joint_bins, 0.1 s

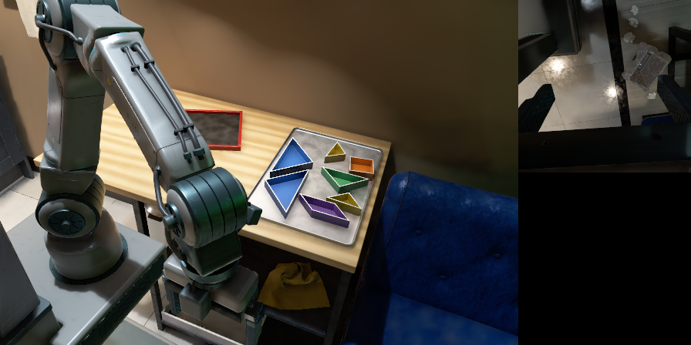R joints 53 13 -61 106 12 69 -118, -57 -405 306, 0 0 -100, 0 -100 0, 110. Torso joints 507. Base. Camera -322 -588 834, 71 33 -63, 46 -89 4

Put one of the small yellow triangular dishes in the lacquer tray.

128 128 128 128 128 128 128 255 128 148 128 132
